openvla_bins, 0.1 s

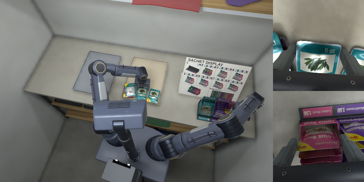R 667 149 1221, 5 46 89, -97 -17 14, 79. L 48 -22 1452, 5 45 89, 98 13 -12, 79. Base. Camera 1305, -5 -45 -89

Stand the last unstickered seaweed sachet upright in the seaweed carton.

128 128 128 128 128 128 219 128 127 127 128 128 128 172 128 128 128
